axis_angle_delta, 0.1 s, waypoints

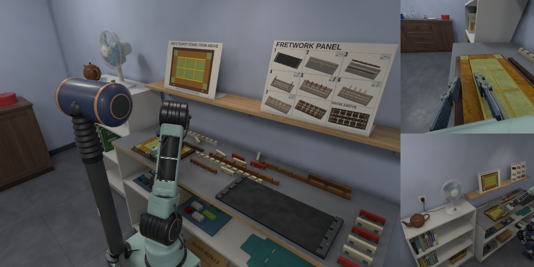R 350 509 30, 10 89 -45, 96 2 26, 41. Base. Camera -286 -521 694, 63 64 -43, 70 -72 -4

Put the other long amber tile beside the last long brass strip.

position: 0.4 0.0 0.0; rotation: 0.27 0.18 -0.95 0.1; gripper: 4.0
base: 0.0 0.0 0.0
